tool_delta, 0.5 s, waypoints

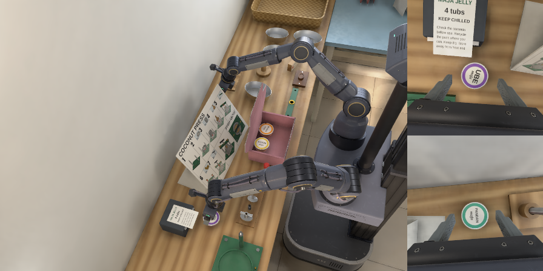R -58 1373 1243, -36 92 13, 35 0 94, 80. L -113 1373 589, -19 98 7, 34 0 94, 90. Base. Camera 1464, -8 81 58, 99 10 0

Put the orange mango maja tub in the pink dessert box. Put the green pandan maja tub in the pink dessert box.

R486497540500500500510 L493500543501500499500 B500500500
